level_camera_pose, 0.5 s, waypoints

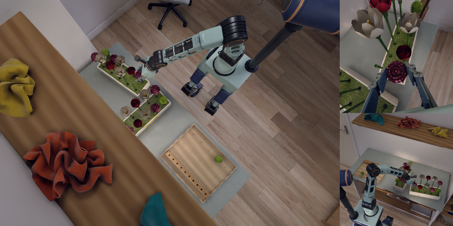R -188 1073 433, -51 86 6, 11 0 99, 53. Base. Camera 1260, 0 98 18, 100 0 0
R453768358449586506511500599053 B500500500

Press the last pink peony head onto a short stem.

R453773358450586506511500599046 B500500499
